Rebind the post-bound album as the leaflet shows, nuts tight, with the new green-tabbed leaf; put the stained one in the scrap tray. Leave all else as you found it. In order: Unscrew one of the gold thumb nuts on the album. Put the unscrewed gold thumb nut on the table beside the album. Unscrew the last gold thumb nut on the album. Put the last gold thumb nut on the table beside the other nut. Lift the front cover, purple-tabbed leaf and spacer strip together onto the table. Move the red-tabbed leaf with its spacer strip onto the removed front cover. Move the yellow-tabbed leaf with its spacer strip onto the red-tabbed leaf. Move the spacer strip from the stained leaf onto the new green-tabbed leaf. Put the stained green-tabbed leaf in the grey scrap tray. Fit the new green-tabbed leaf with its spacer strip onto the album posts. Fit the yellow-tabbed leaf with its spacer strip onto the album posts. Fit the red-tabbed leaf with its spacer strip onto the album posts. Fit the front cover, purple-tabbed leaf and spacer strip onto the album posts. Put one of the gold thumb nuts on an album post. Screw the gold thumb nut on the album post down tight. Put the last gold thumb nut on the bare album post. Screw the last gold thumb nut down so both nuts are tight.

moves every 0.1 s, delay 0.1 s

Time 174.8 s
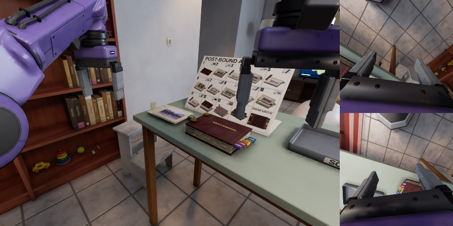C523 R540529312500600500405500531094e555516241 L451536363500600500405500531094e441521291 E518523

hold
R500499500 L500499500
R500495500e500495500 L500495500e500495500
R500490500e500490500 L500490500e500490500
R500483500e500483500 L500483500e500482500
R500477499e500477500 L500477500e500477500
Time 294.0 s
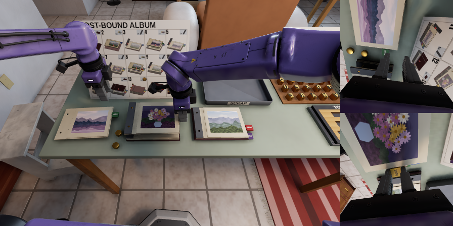C553 R510623340512599500500500600023e563533294 L439614357500600500499500600033e396534289 E504553

R500489500
hold
hold
hold
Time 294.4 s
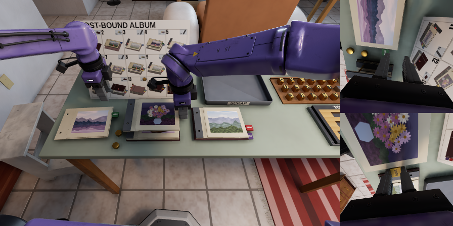C553 R510620340511599500500500600023e564531293 L439614357500600500499500600033e396534289 E504553

R511499500
R522499500
R532500500
R536500500
R538500500
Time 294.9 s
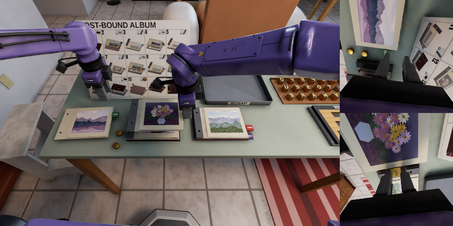C553 R514619340511599500500500600023e568530292 L439614357500600500499500600033e396534289 E504553

R537499500
R538500500e524495489
R537500500
R538499501
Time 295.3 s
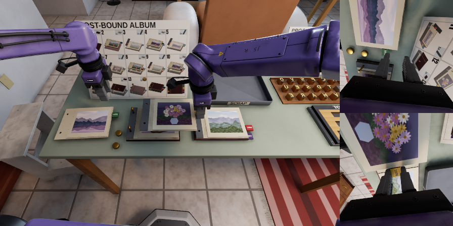C553 R526620340511599500500500600023e576529289 L439614357500600500499500600033e396534289 E504553

R538499500
R538499500
R538500500
R537500500
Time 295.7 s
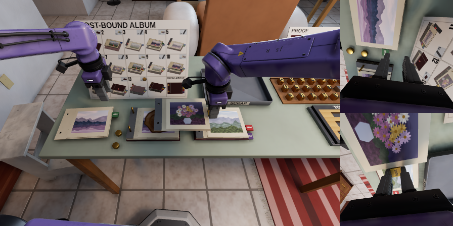C553 R537619340511599500500500600023e583528285 L438614357500600500499500600033e396534289 E504553

R537500500
R538500500
R538499500
R538500500
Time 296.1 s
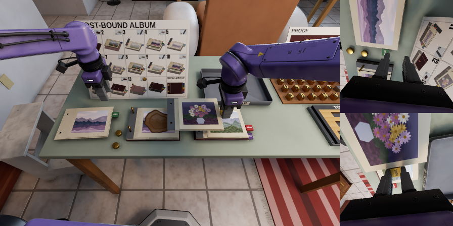C553 R548619340511599500500500600023e590528282 L438614357500600500499500600033e396534289 E504553

R537500500
R537500500
R537501500
R537504500e515502488
